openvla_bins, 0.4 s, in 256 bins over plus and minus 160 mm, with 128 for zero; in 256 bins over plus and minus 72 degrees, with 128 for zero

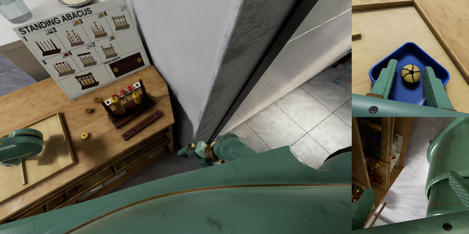R 63 186 631, -57 42 71, 75 63 22, 110. L -629 132 559, -82 25 52, 2 -89 45, 40. Camera 1323, 0 -45 -89

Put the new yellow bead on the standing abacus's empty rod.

128 128 128 128 128 128 255 140 115 106 128 130 131 106
